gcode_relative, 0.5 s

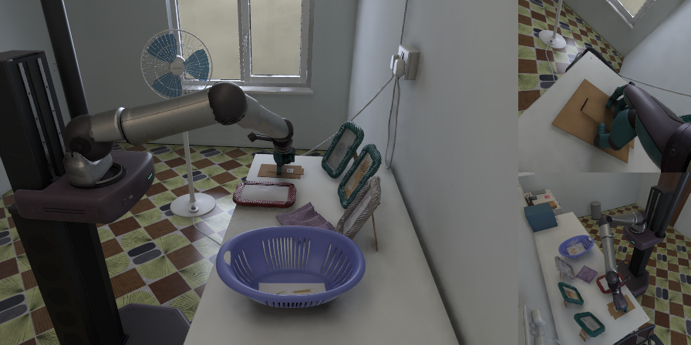R 491 449 -1, 0 0 -100, 0 100 0, 20, tips 17 22 107, 17 70 108, 6 44 66, -10 41 59, -21 41 54. Camera 602 -779 617, -14 88 -45, 99 14 -2

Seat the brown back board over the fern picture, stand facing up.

G91 G1 X-0.4 Y0.3 Z16.8 A0.0 B0.0 C0.0 S4.8
